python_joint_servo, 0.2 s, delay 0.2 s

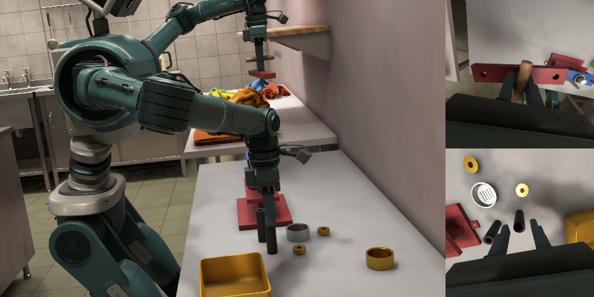R joints 84 60 -105 116 -102 73 -121, 386 -254 86, 0 0 -100, -1 -100 0, 41. L joints 134 55 -117 99 -65 97 -140, 433 295 369, -1 0 -100, -1 -100 0, 22. Torso joints 393. Base. Camera 320 -1334 496, -2 97 -22, 99 -1 -11
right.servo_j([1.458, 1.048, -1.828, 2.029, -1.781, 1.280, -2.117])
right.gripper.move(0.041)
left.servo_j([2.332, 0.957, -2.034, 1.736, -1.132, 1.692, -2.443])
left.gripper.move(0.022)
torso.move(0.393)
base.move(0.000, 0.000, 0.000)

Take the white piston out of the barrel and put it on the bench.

right.servo_j([1.610, 1.036, -1.733, 2.079, -1.613, 1.452, -2.091])
left.servo_j([2.330, 0.959, -2.035, 1.740, -1.135, 1.688, -2.441])
left.gripper.move(0.000)
torso.move(0.396)
